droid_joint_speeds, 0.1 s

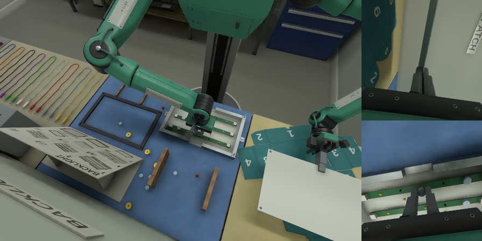R joints 72 10 -109 97 -112 71 -86, 440 52 804, 0 0 -100, 0 -100 0, 16. L joints 55 81 -122 108 -75 -71 63, 464 503 896, 100 0 0, 0 1 100, 1. Torso joints 711. Base. Camera 793 131 1549, -44 -21 -87, -38 93 -3

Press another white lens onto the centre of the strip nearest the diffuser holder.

[-0.07, -0.03, -0.04, -0.08, -0.05, -0.06, -0.01, 1.00, 0.00, 0.00, 0.00, 0.00, 0.00, 0.00, 0.00, 1.00, 0.000, 0.000, 0.000, 0.00]
